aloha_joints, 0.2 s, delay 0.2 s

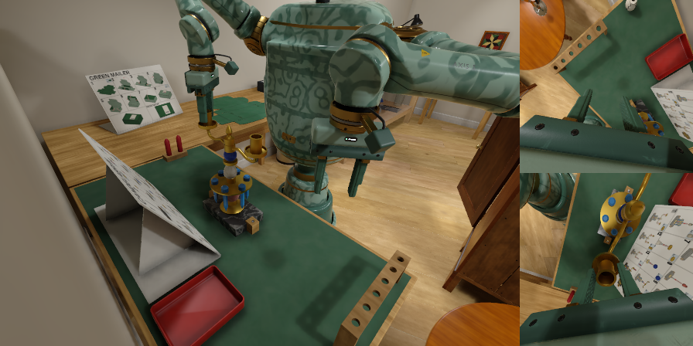R joints 137 21 -130 117 137 -67 146, 395 -104 298, 0 -1 -100, 81 59 0, 39. L joints 90 69 -79 120 130 -118 -50, 401 318 282, 0 0 -100, 64 -77 0, 50. Torso joints 351. Base. Camera 757 485 546, -59 -60 -54, -73 69 3
[1.572, 1.204, -1.377, 2.097, 2.275, -2.055, -0.865, 0.46, 2.396, 0.365, -2.271, 2.041, 2.392, -1.166, 2.540, 0.35, 0.351, 0.000, 0.000, 0.000]

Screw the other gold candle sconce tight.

[1.572, 1.204, -1.377, 2.097, 2.275, -2.055, -0.866, 0.46, 2.274, 0.447, -2.127, 2.046, 2.323, -1.322, 1.994, 0.40, 0.351, 0.000, 0.000, 0.000]
